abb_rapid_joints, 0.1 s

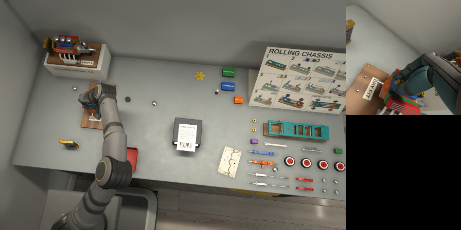R joints 44 55 60 86 -9 52 -70, 528 80 105, -5 4 -100, 26 97 3, 11, tips 12 26 105, 18 48 107, 3 50 105. Torso joints 522. Base. Camera 182 -310 1153, 31 3 -95, 10 -99 0
MoveAbsJ [43.9,54.6,60.3,86.0,-8.9,51.8,-70.3], vmax, fine, tool0;
g_MoveTo 10.6;
Set_thumb [11.9,25.6,105.0];
Set_index [17.7,48.0,106.8];
Set_middle [3.5,49.5,105.4];
Set_torso [521.9];
Set_base [0.0,0.0,0.0];

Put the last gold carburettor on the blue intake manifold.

MoveAbsJ [44.0,54.2,60.6,85.8,-8.7,52.3,-70.1], vmax, fine, tool0;
g_MoveTo 14.3;
Set_thumb [11.9,24.4,104.9];
Set_index [17.0,49.2,106.6];
Set_middle [3.5,52.5,105.4];
Set_base [0.0,-0.1,0.0];
